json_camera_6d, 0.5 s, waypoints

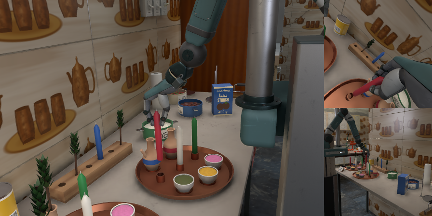R -14 41 865, 5 95 32, -88 -11 45, 12, tips 16 33 124, 24 60 125, 7 59 125. Base. Camera 529, -5 -95 -32
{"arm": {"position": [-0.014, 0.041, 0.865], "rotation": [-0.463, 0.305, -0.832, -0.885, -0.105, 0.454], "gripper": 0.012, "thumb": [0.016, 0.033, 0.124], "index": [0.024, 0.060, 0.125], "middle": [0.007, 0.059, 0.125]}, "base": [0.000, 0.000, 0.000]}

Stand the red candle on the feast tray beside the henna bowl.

{"arm": {"position": [-0.012, 0.073, 0.881], "rotation": [-0.465, 0.307, -0.830, -0.884, -0.106, 0.456], "gripper": 0.000, "thumb": [0.017, 0.052, 0.117], "index": [0.022, 0.049, 0.122], "middle": [0.006, 0.048, 0.120]}, "base": [0.000, 0.000, 0.001]}
